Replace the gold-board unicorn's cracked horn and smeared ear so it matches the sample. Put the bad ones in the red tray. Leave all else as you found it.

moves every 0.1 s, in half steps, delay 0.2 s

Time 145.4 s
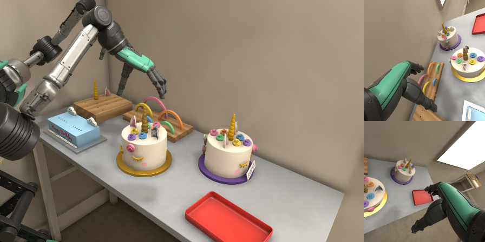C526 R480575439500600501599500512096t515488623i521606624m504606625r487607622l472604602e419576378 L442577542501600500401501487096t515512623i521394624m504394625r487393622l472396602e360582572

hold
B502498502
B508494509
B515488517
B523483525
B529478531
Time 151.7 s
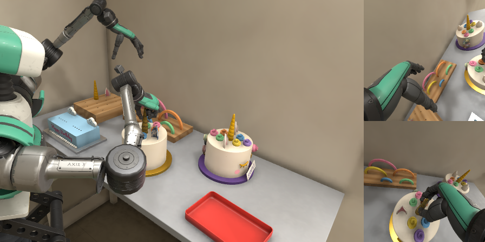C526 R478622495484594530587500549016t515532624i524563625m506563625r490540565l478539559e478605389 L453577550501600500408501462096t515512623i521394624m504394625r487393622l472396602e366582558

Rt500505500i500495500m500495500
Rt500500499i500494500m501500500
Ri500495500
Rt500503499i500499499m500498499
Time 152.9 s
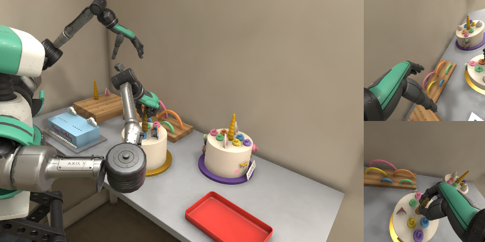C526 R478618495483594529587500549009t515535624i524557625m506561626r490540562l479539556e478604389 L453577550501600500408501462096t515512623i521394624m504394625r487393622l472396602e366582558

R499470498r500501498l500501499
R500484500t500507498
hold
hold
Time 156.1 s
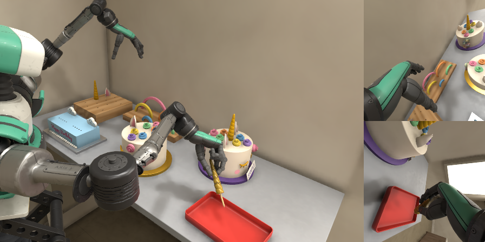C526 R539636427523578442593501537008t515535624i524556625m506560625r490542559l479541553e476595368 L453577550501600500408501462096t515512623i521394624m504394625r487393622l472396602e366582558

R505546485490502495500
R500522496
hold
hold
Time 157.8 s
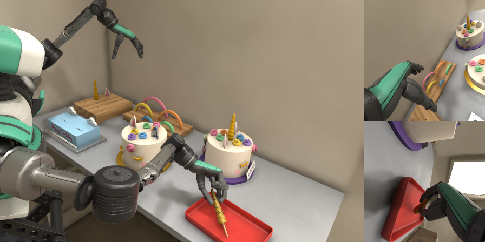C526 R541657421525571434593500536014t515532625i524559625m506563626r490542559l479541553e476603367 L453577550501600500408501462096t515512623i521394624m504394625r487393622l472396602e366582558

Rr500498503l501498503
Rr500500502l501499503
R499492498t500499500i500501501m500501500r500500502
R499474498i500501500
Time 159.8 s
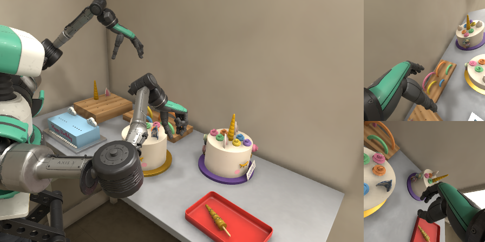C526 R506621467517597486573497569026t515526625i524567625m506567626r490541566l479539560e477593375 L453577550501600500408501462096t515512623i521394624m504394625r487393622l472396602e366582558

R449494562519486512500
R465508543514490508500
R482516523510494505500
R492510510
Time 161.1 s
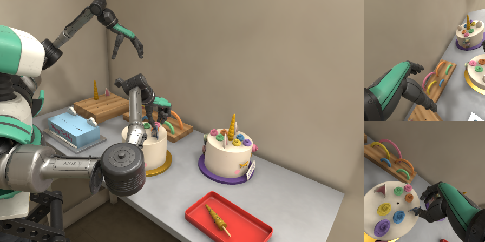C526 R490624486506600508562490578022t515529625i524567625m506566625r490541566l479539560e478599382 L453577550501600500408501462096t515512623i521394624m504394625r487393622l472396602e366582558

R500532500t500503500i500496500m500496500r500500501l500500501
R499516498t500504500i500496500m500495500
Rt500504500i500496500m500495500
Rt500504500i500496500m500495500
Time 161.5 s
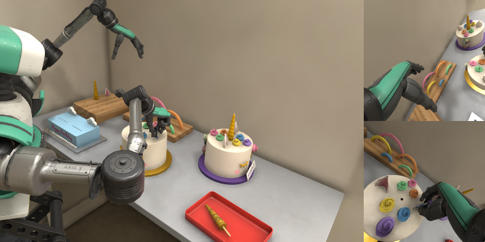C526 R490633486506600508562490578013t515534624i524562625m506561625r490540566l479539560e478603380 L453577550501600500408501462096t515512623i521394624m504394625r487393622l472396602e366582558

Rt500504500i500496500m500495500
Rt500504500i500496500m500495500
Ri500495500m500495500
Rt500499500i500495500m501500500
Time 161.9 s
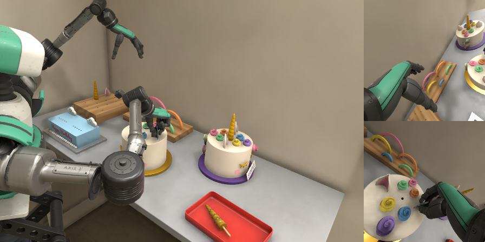C526 R490633486506600508562490578003t515538625i524557625m506555625r490540566l478539560e478603380 L453577550501600500408501462096t515512623i521394624m504394625r487393622l472396602e366582558

R500498500i500495500
R500484500t500506498i499499499m500497498
R500468500t500511497m499495498r500500497l501500497
R500462500t500509498m499496499
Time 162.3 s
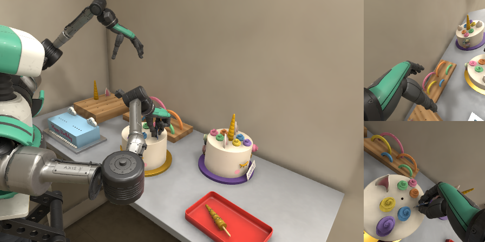C526 R490633486506600507562490578002t515537625i524552626m507554626r490540566l478539560e478603380 L453577550501600500408501462096t515512623i521394624m504394625r487393622l472396602e366582558

R498466501r500500497
R498480501t500505499i500497499r500500497l500500498
Rl500501498
hold
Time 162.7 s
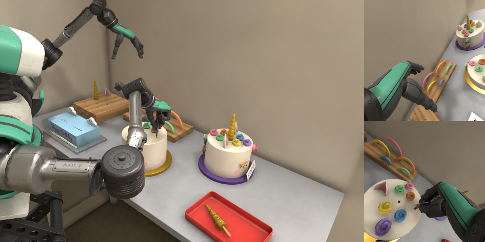C526 R490626486506600508562490578000t515540625i523555625m506553626r490540563l479539557e478600381 L453577550501600500408501462096t515512623i521394624m504394625r487393622l472396602e366582558

Rt500506498m500497498r500501498l500501499
R501496497
R505484492501504502500
R516470483505508504500
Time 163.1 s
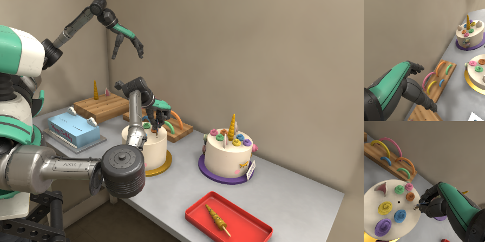C526 R490625486506600508562490578000t515540625i524554625m506553626r490541560l479540555e478600381 L453577550501600500408501462096t515512623i521394624m504394625r487393622l472396602e366582558

R535472462508514505500
R554484438510518508500
R566502424511518510500
R570514419511520510500
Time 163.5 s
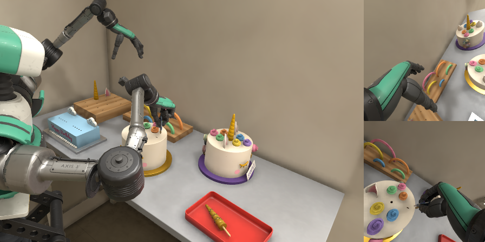C526 R495620481504599511568489572000t515540625i524554625m506553626r490541560l478541555e477599377 L453577550501600500408501462096t515512623i521394624m504394625r487393622l472396602e366582558

R571522421511520510500
R569526422511520510500
R569528422511520510500
R569530422512522509500
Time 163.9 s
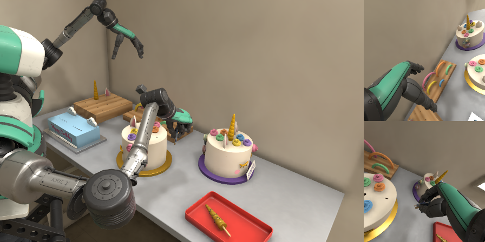C526 R510624464499598519579489561000t515540625i524554625m506553626r490541560l478541555e474603362 L453577550501600500408501462096t515512623i521394624m504394625r487393622l472396602e366582558

R569532422512522509500
R569532422512520509500
R567532423511520510500
R567532423511520510500
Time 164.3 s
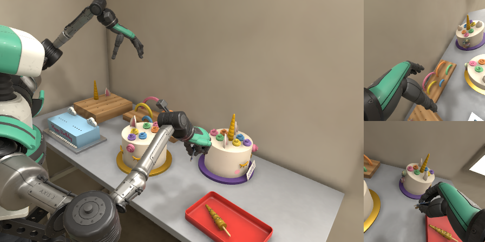C526 R525630447496596529588490546000t515540625i524554625m506553626r490541560l478541555e469606349 L453577550501600500408501462096t515512623i521394624m504394625r487393622l472396602e366582558

R567532423512522509500
R566534421512522509500
R565536422511520510500
R564540425511520510500
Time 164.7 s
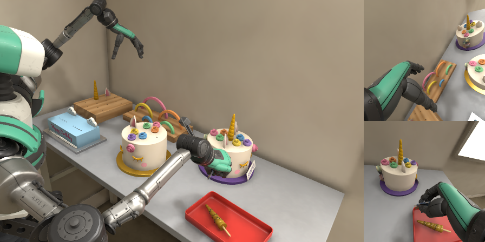C526 R539637431494592538595493531000t515540625i524554625m506553626r490541560l478541555e464609342 L453577550501600500408501462096t515512623i521394624m504394625r487393622l472396602e366582558

R561544431510520508500
R554544438509518506500
R536538456508514505500
R520532476507510503500t499506498i499497499l500500499
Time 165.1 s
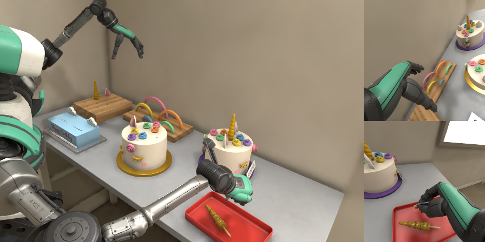C526 R553646415494589546599498517000t515540625i524554625m506553626r490541560l478541555e462611340 L453577550501600500408501462096t515512623i521394624m504394625r487393622l472396602e366582558

R508518490r500501499
R502506499500502500500t499505498
hold
hold
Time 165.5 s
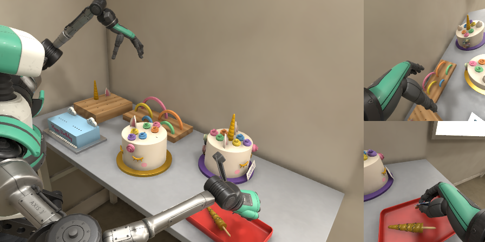C526 R557652410495587550599499511000t515540625i524554625m506553626r490542559l478541554e462613341 L453577550501600500408501462096t515512623i521394624m504394625r487393622l472396602e366582558

hold
R499514498
R499530498t500504499i500499500m500498499
R500536500t500501500m500499500
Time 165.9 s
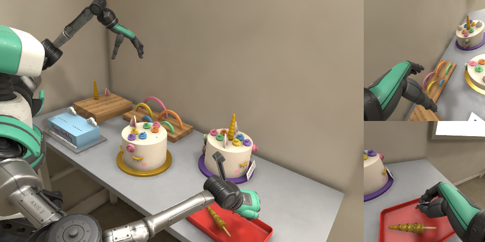C526 R557652410495587550599499511000t515539624i524554625m506553625r490542559l478541554e462613341 L453577550501600500408501462096t515512623i521394624m504394625r487393622l472396602e366582558

R500530500t500499500i500501500m500501500
R500518500t500499500i500501500m500502500
Rt500498500i500502500m500502500
Rt500498500i500503500m500503500
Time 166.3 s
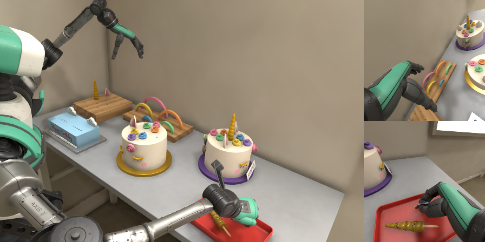C526 R557659410495587550599500511001t515538625i524555625m506554626r490542559l478541554e462615341 L453577550501600500408501462096t515512623i521394624m504394625r487393622l472396602e366582558

Rt500495500i500506500m500507500r500500501l500500501
Rt500494500m500507500r500500502l500500502
Ri500504500r500501503
Ri500502500r499501503
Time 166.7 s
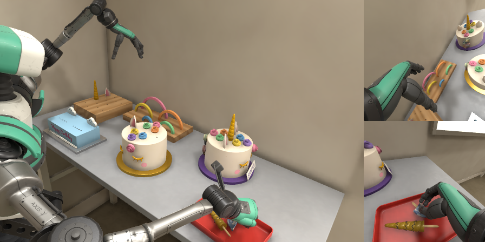C526 R557659410495587550599499511011t515534625i524560625m506560626r490542560l478541555e462616341 L453577550501600500408501462096t515512623i521394624m504394625r487393622l472396602e366582558

Rr500500502l500500502
Rr500500502
hold
Rr500500502l500500501 Li501500500r500513502l500503502
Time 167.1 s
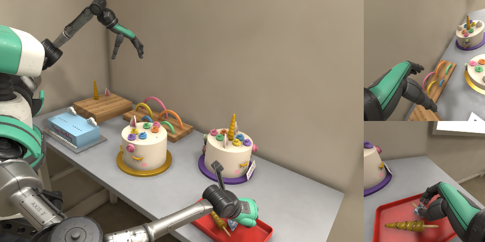C526 R557659410495587550599499511016t515531625i524562625m506562626r490542563l478540556e462616341 L453577550501600500408501462096t515512623i521394624m504394625r487393622l472396602e366582558

Rr500499501 Li502500500m501500500r500546492l502524507
Lm502500500r502562468l506556494
Rr500499501l501500501 Li502500500r503551450l507562465
Lr502523453l505539452
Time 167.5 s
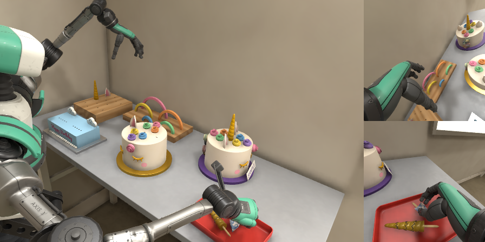C526 R557659410495587550599499511016t515531625i524562625m506562626r490542564l478540558e462616341 L453577550501600500408501462096t515512623i522395624m504394625r487423620l473410608e366582558

Rr500499501l501499501 Lr501505474l501511465
Rr500499501 Ll500498486
Lr500499497l501500496
Rl500499501 Lr500500498l501500498
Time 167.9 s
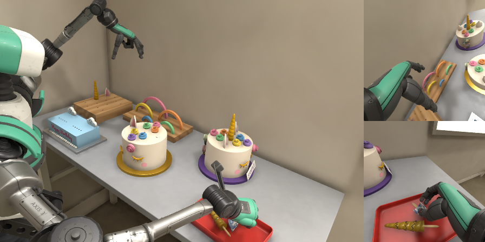C526 R557659410495587550599499511016t515531625i524562625m506562626r490541565l479540559e462616341 L453577550501600500408501462096t515512623i524395624m506394625r490460568l478461563e366582558

Li500502501l500500498
R500488500 L495502508500496500500t500494501i500509501m500506500
R500470500e501484497 L488504519500488500500t500489501i500514501m500512500l500500499
R498446501496498500500 L479510534502480499500t500489501i500512500m500512500
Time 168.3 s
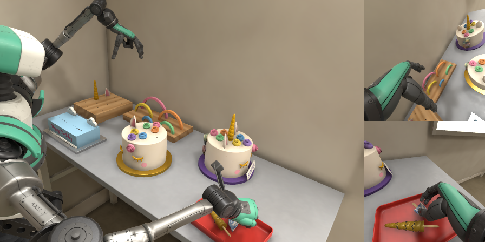C526 R557659410495587549599500511016t515531625i524562625m506562626r490540566l479539560e462616341 L453577550501600500408501462096t515512623i524395625m506394625r490460566l479461560e366582558

R497428502487494498500 L470514550502472499500t500488500i500510499m500512500
R494416501481488496500 L466518559503466501500t500487500i500511500m500512500
R492408498475486494500 L465520562503464501500t500487500i500512500m500512500
R483406492472484494500 L465522562503462501500t500487500i500513500m500512500
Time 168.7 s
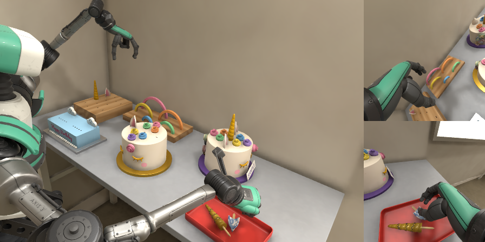C526 R557647410495590544599499514016t515531625i524562625m506562626r490540566l479539560e463611341 L448580558501600501416501446073t515498624i524412625m506409625r490460566l478461560e362584558

R474408485471484492500 L465522562503462501500t500488500i500512500m500512500
R465414477471486492500 L464522560503464501500t500490500i500511500m500512500
R456420471472486494500 L464522560502464499500t500491500i500505500m500511500
R450428470475484494500 L464524560503464501500t500493500i500504500m500505500
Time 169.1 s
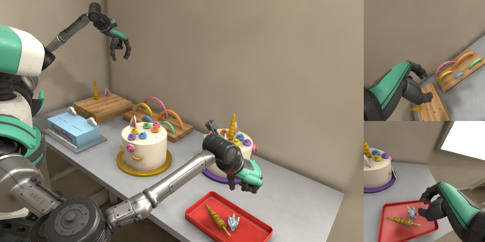C526 R552627407496597525597498525016t515531625i524562625m506562626r490540566l479539560e464604342 L441585572500600502434502425042t515483624i524427625m506424625r490460566l478461560e356587559

R449438468475486494500 L466526559503462501500t500497500m500503500
R460466473479488497500 L468526558503462501500t499500500i500501500
R472498482485492498500 L468528558503464501500t500495499i500503499m500504499
R486512492492494498500 L469530560503464501500t500498500i500501500m501501500
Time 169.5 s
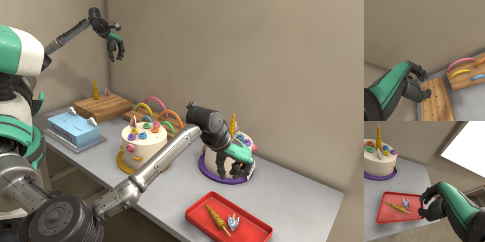C526 R542613400499600506594499535016t515531625i524562625m506562626r490540566l479539560e462599338 L433590585500600503457503410029t515475624i524432625m506432625r490460566l478461560e352590559

L469530560504464500500t501495499i500503499m500502499r500499500
R500502500 L468532558504464500500t500501500i500499500m500499500
L467534556503462501500i500499500
L468536555503462501500i500498501
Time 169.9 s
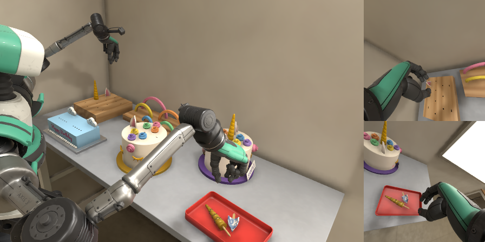C526 R539615398501600500592499538016t515531625i524562625m506562626r490540566l479539560e460599336 L426597598499600505483505402023t515472624i524434625m506434625r490460566l478461560e350593558

L468536555503464501500
L470540554503464501500
L471542551504464500500
L472546550504464500500
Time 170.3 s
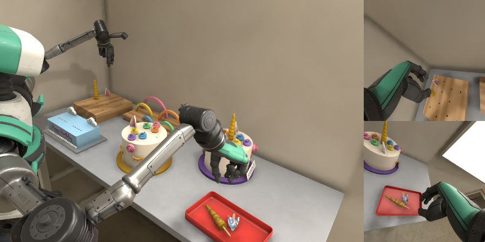C526 R539615398500600500592500538016t515531625i524562625m506562626r490540566l479539560e460599336 L419605610497600506511506401026t515474624i524433626m506433625r490460566l478461560e349594558

L473548547503464501500
L475550546502462499500e514498503
L477554543502462499500
L478558537503464501500
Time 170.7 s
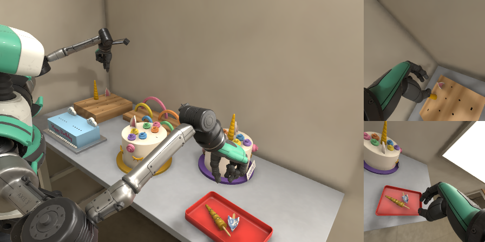C526 R539615398500600500592500538016t515531625i524562625m506562626r490540566l479539560e460599336 L413615621495600506537507407026t515474624i524433626m506433625r490459566l478461560e351596559

L481564533503464501500
L485564526503464501500
L490564518503466501500
L495556510503472501500
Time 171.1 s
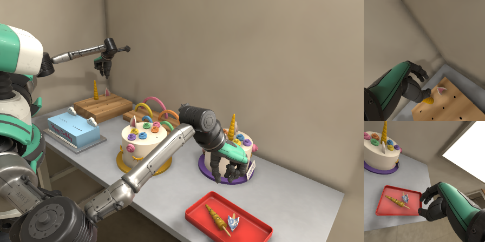C526 R539615398500600500592500538016t515531625i524562625m506562626r490540566l479539560e459598336 L408628629494600506561508422026t515474624i524433626m506433625r490459566l478461560e355596559

L496540505502480499500e521498503
L498522501502488499500e510494501
Le506502501
hold
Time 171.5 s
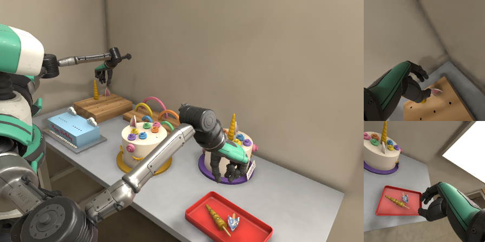C526 R539615398500600500592500538016t515531625i524562625m506562626r490540566l479539560e460598336 L407639631493600506575509435026t515474624i524433626m506433625r490459566l478461560e361598560

hold
hold
hold
L504516495t500498501i500504500m500502501
L506534491500498500500t500498500i500502500m500501500
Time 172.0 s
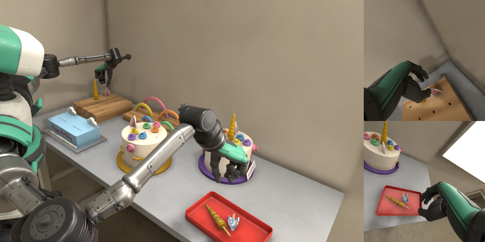C526 R539615398500600500592500538016t515531625i524562625m506562626r490540566l479539560e460599336 L407640631493600506576510435026t515474624i524433626m506433625r490459566l478461560e362598560

L504546495t501493499i499504499m500503499r500500498l501500498
L502548499t500496500i500504500m500504500r500500501l501500500
L500540500t500496500i500505500m500504500r500500501
L499528498m500504501l500500501
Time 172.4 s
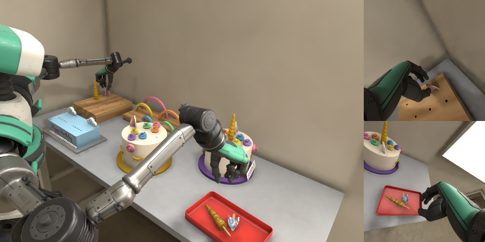C526 R539615398500600500592500538016t515531625i524562625m506562626r490540566l479539560e460599336 L408646630493600506576510436021t515471624i524435625m506435625r490459565l479461559e362599560

L499514498t500497500i500505500m500505500
Lt500496500i500505500m500505500
Li500505500m500505500
Lt500496500i500506500m500505500
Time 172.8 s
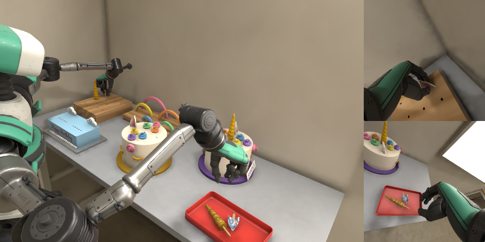C526 R539615398500600500592500538016t515531625i524562625m506562626r490540566l479539560e460599336 L408652630493600506576510436012t515467624i524441626m506440625r490460566l479461560e362601560

L500500500t500496500i500506500m500505500
Lt500496500m500505500
Lt500498500i500502499
L500496500t500497499i499504499m500501499r500500499l500500499
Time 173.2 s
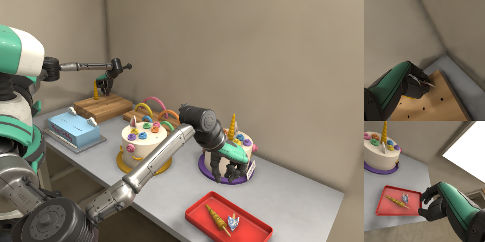C526 R539615398500600500592500538016t515531625i524562625m506562626r490540566l479539560e460599336 L408653630493600506576510436002t515463624i524447626m506446625r490460566l479461560e362601560

L500484500t500493498i498505498m500502498r500500497l500500497
L500470500t501493497l501500497
L500464500t501492497i499506498m500504498r500500497
L500466500i499505498r500500497l501499498
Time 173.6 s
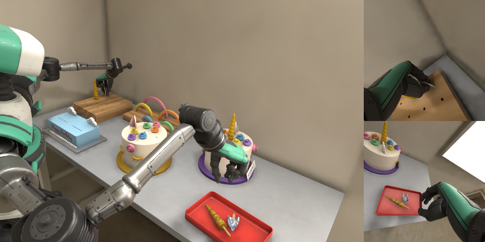C526 R539615398500600500592500538016t515531625i524562625m506562626r490540566l479539560e460599336 L408651630493600506576510436000t515462624i524448626m506447625r490460565l479461559e362601560

L500478500l500500498
Lr500500497l500500498
Lr500500497l500500498
hold
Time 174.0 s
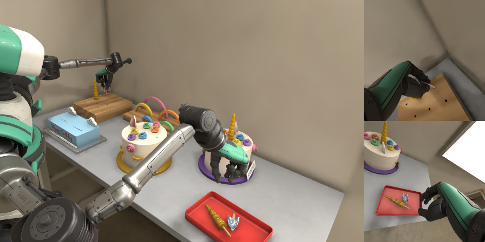C526 R539615398500600500592500538016t515531625i524562625m506562626r490540566l479539560e460599336 L408645630493600506576509436000t515462624i524449626m506448625r490460561l479460555e362599560

L500496500
L502480496500504500500r500499499l500499499
L508460490500510500500
L522440475500518500500
